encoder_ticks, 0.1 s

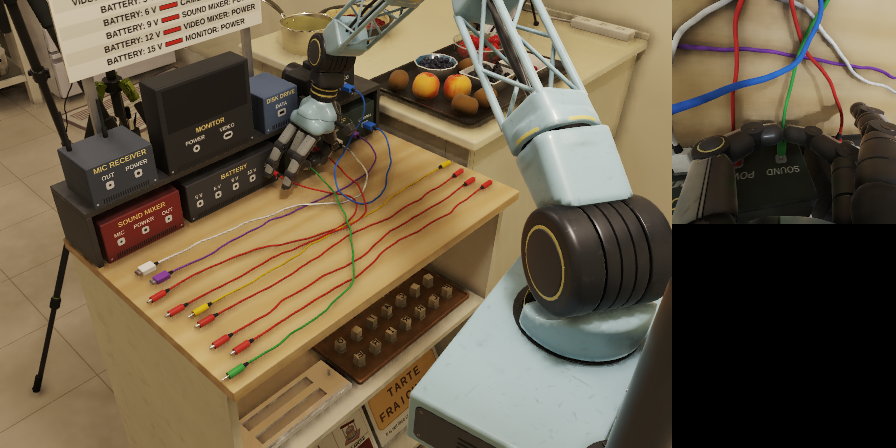R joints 41 55 18 80 -4 45 -110, 781 -353 34, 13 17 -98, 14 97 18, 0, tips 0 -13 158, 30 95 176, 0 8 160, -30 96 176. Torso joints 493. Camera -56 687 832, 48 -65 -59, -81 -59 0
2515,2677,2251,2955,2007,2557,800,0,0,-13,158,30,95,176,0,8,160,-30,96,176,493

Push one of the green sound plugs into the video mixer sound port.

2518,2674,2254,2954,2006,2555,794,0,0,-4,153,30,95,176,0,-6,151,-30,94,176,493
